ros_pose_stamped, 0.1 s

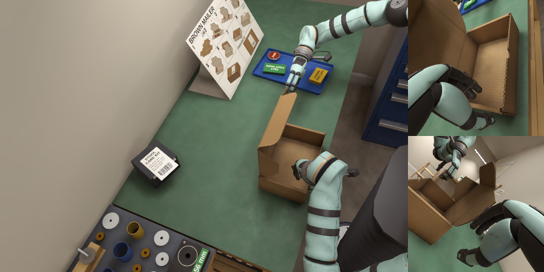R 520 -207 125, 0 56 -83, -1 83 56, 36, tips 12 15 104, 18 63 105, 3 63 105. L 340 100 124, -11 8 -99, -80 58 14, 36, tips 12 -15 105, 18 -64 106, 3 -63 105. Base. Camera 247 565 996, 41 -43 -81, -83 -54 -13
right_pose: {position: {x: 0.5201, y: -0.2066, z: 0.1248}, orientation: {x: -0.007, y: 0.957, z: 0.291, w: 0.000}}
right_gripper: {position: 0.0355}
right_thumb: {thumb_x: 0.0124, thumb_y: 0.0152, thumb_z: 0.1043}
right_index: {index_x: 0.0177, index_y: 0.0633, index_z: 0.1053}
right_middle: {middle_x: 0.0033, middle_y: 0.0634, middle_z: 0.1051}
left_pose: {position: {x: 0.3403, y: 0.1001, z: 0.1241}, orientation: {x: 0.452, y: -0.889, z: -0.061, w: 0.031}}
left_gripper: {position: 0.0360}
left_thumb: {thumb_x: 0.0123, thumb_y: -0.0150, thumb_z: 0.1049}
left_index: {index_x: 0.0178, index_y: -0.0639, index_z: 0.1058}
left_middle: {middle_x: 0.0030, middle_y: -0.0635, middle_z: 0.1053}
base: {forward: 0.0000, left: 0.0000, turn_left: 0.000}

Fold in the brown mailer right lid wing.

right_pose: {position: {x: 0.5424, y: -0.2011, z: 0.1265}, orientation: {x: -0.015, y: 0.953, z: 0.301, w: 0.000}}
right_gripper: {position: 0.0359}
right_thumb: {thumb_x: 0.0126, thumb_y: 0.0146, thumb_z: 0.1043}
right_index: {index_x: 0.0177, index_y: 0.0636, index_z: 0.1052}
left_pose: {position: {x: 0.3404, y: 0.1005, z: 0.1238}, orientation: {x: 0.452, y: -0.889, z: -0.061, w: 0.030}}
left_gripper: {position: 0.0363}
left_thumb: {thumb_x: 0.0124, thumb_y: -0.0151, thumb_z: 0.1049}
left_index: {index_x: 0.0178, index_y: -0.0640, index_z: 0.1058}
left_middle: {middle_x: 0.0030, middle_y: -0.0643, middle_z: 0.1054}
base: {forward: 0.0000, left: 0.0001, turn_left: 0.000}
